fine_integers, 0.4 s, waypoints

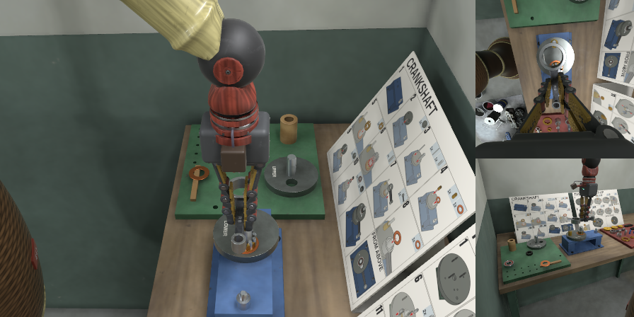R 563 -195 182, 1 2 -100, 93 -37 0, 14. Camera 417 -713 743, 21 74 -64, 95 -31 -4
56334,-19463,18240,-25939,-17540,-229,1421

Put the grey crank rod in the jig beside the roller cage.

55432,-23663,16053,-26016,-17559,-133,701
